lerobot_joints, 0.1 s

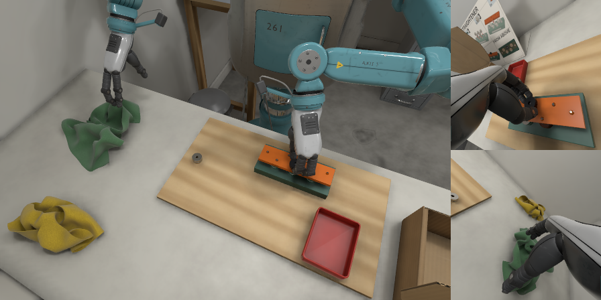R joints 45 94 -33 136 63 -69 61, 419 -373 129, 0 0 -100, 98 -18 0, 96, tips 15 -12 123, 21 106 124, 4 106 125. L joints 93 22 -88 108 49 -103 106, 516 77 79, 0 -1 -100, -91 -41 1, 20, tips 15 -28 124, 21 -64 126, 4 -63 125. Torso joints 266. Base. Camera 852 28 592, -53 -19 -83, -27 96 -5
{"right_j1.pos": 45.2, "right_j2.pos": 94.0, "right_j3.pos": -32.9, "right_j4.pos": 136.5, "right_j5.pos": 62.6, "right_j6.pos": -69.5, "right_j7.pos": 60.7, "right_grip.pos": 100, "right_thumb_x.pos": 15.0, "right_thumb_y.pos": -12.0, "right_thumb_z.pos": 123.1, "right_index_x.pos": 21.2, "right_index_y.pos": 105.6, "right_index_z.pos": 124.2, "right_middle_x.pos": 4.0, "right_middle_y.pos": 106.3, "right_middle_z.pos": 125.3, "left_j1.pos": 92.6, "left_j2.pos": 21.8, "left_j3.pos": -88.0, "left_j4.pos": 107.8, "left_j5.pos": 48.9, "left_j6.pos": -102.6, "left_j7.pos": 105.9, "left_grip.pos": 21, "left_thumb_x.pos": 14.9, "left_thumb_y.pos": -28.5, "left_thumb_z.pos": 123.9, "left_index_x.pos": 21.1, "left_index_y.pos": -64.0, "left_index_z.pos": 125.6, "left_middle_x.pos": 4.3, "left_middle_y.pos": -62.8, "left_middle_z.pos": 125.1, "t1.pos": 265.6, "forward.pos": 0.0, "left.pos": 0.0, "turn_left.pos": 0.0}

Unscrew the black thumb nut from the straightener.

{"right_j1.pos": 45.3, "right_j2.pos": 94.1, "right_j3.pos": -32.8, "right_j4.pos": 136.5, "right_j5.pos": 62.9, "right_j6.pos": -69.4, "right_j7.pos": 60.6, "right_grip.pos": 100, "right_thumb_x.pos": 15.0, "right_thumb_y.pos": -12.0, "right_thumb_z.pos": 123.1, "right_index_x.pos": 21.2, "right_index_y.pos": 105.6, "right_index_z.pos": 124.3, "right_middle_x.pos": 4.0, "right_middle_y.pos": 106.3, "right_middle_z.pos": 125.3, "left_j1.pos": 98.9, "left_j2.pos": 12.0, "left_j3.pos": -94.9, "left_j4.pos": 94.8, "left_j5.pos": 62.6, "left_j6.pos": -111.3, "left_j7.pos": 131.7, "left_grip.pos": 5, "left_thumb_x.pos": 18.3, "left_thumb_y.pos": -42.6, "left_thumb_z.pos": 119.9, "left_index_x.pos": 20.2, "left_index_y.pos": -52.9, "left_index_z.pos": 122.1, "left_middle_x.pos": 4.3, "left_middle_y.pos": -57.9, "left_middle_z.pos": 123.6, "t1.pos": 264.8, "forward.pos": -0.1, "left.pos": 0.0, "turn_left.pos": 0.0}
